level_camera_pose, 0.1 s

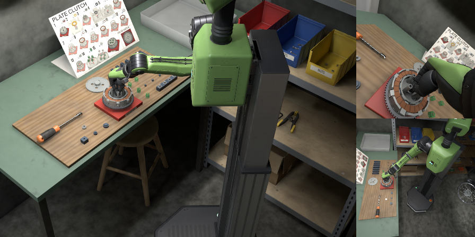R -209 1371 1608, -2 100 3, -81 -4 58, 0, tips 13 41 123, 18 50 124, 7 44 65, -10 42 57. Base. Camera 2317, 3 69 73, 100 -4 0
R448843652498600503419496558000t500500500i500500500m500500500r500500500 B500500500

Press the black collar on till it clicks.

R448844652498600503419497558000t504518492i503484492m500501498r500501499
